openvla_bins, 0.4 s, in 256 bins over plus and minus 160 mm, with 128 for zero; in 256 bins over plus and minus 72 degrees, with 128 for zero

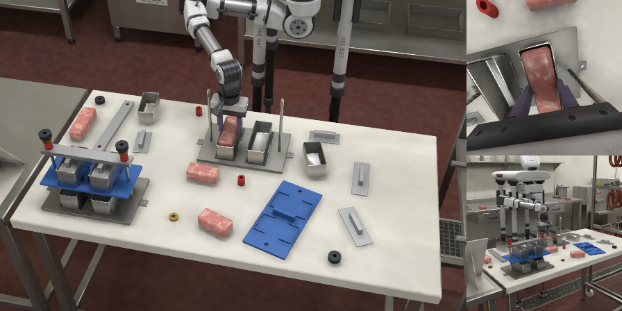R -11 -87 1911, 1 72 69, -98 -14 16, 48. Base. Camera 2140, -1 -72 -69

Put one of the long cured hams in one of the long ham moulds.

128 128 128 128 128 128 136 128 128 128
